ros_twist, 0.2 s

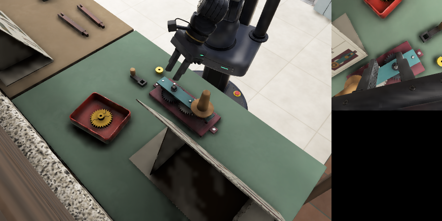R 500 -12 149, 44 -23 -87, -50 -86 -3, 35. Base. Camera 1043 220 761, -53 -24 -81, -48 87 6

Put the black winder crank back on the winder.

twist: {linear: {x: -0.036, y: -0.226, z: -0.086}, angular: {x: 0.08, y: 0.03, z: -0.56}}
gripper: {position: 0.035}
cmd_vel: {linear: {x: 0.000, y: 0.000}, angular: {z: 0.00}}
